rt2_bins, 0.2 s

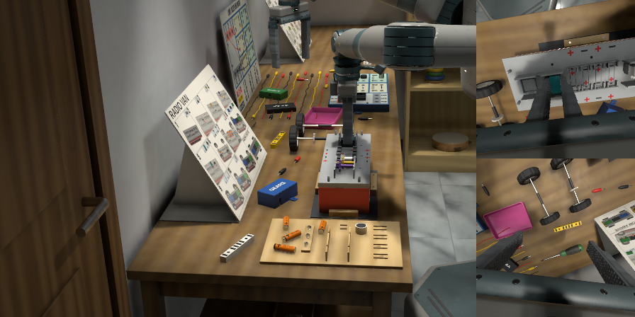R 573 -322 258, 0 0 -100, 82 58 0, 128. L 506 19 111, 0 0 -100, 35 94 0, 19. Base. Camera 1076 1739 760, -14 -92 -36, -98 18 -6

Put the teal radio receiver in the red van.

0 128 128 128 128 128 128 0 128 128 128 128 128 128 198 128 128 128
